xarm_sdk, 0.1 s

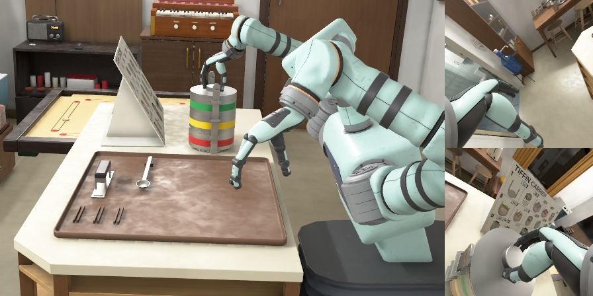R 451 -492 189, 0 0 -100, 82 -57 0, 42, tips 13 10 105, 20 65 105, 5 65 105. L 386 429 268, 0 0 -100, -87 -50 0, 81, tips 13 10 103, 18 -89 104, 3 -90 105. Base. Camera 487 1382 640, -4 -94 -33, -100 2 5
right.set_servo_cartesian([450.7, -491.8, 189.0, -179.9, -0.1, 54.9])
right.set_gripper_position(445)
right.move_thumb(12.6, 10.4, 104.5)
right.move_index(20.4, 65.2, 105.2)
right.move_middle(5.4, 65.3, 105.1)
left.set_servo_cartesian([386.1, 429.2, 267.6, -179.8, 0.1, -59.9])
left.set_gripper_position(850)
left.move_thumb(12.7, 10.4, 103.3)
left.move_index(17.8, -89.1, 104.2)
left.move_middle(3.4, -89.6, 105.2)
base.move(0.0, 0.0, 0.0)

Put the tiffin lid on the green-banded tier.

right.set_servo_cartesian([450.7, -491.9, 188.6, -179.9, -0.1, 54.9])
right.set_gripper_position(581)
right.move_thumb(12.6, 4.9, 104.5)
right.move_index(20.4, 72.9, 105.4)
right.move_middle(5.4, 74.9, 105.1)
left.set_servo_cartesian([386.0, 429.0, 267.9, -179.8, 0.2, -59.9])
